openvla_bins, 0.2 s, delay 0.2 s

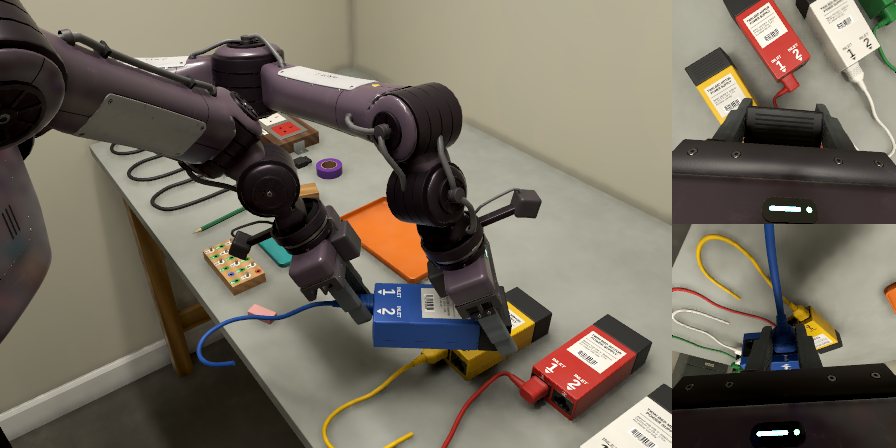R 31 101 765, 51 72 47, 8 -58 81, 25. L 200 117 738, 50 72 48, -8 58 -81, 70. Camera 672, -5 -81 -59

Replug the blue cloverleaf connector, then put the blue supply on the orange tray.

122 128 129 128 128 128 0 128 128 127 128 129 129 139
